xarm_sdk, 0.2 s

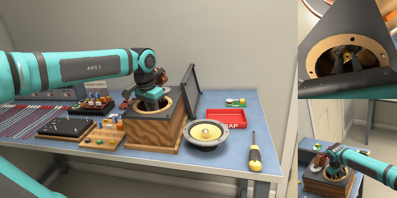R 395 -154 93, 8 -4 -100, 46 89 0, 24. Camera -232 -413 476, 84 36 -42, 33 -93 -15
arm.set_servo_cartesian([394.9, -154.0, 93.3, -180.0, 5.2, 152.8])
arm.set_gripper_position(188)

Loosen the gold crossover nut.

arm.set_servo_cartesian([394.6, -154.3, 93.3, -179.9, 4.9, 189.8])
arm.set_gripper_position(0)
